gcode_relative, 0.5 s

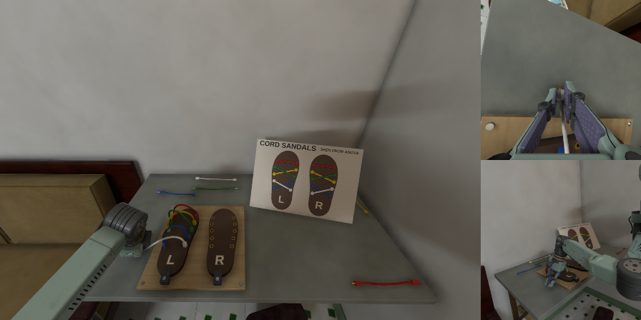R 561 375 29, 23 32 -92, 93 21 30, 12. Base. Camera 245 6 610, 84 6 -54, 7 -100 0

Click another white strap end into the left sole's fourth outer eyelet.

G91 G1 X2.7 Y-5.0 Z17.3 A-1.6 B0.9 C-0.8 S0.0
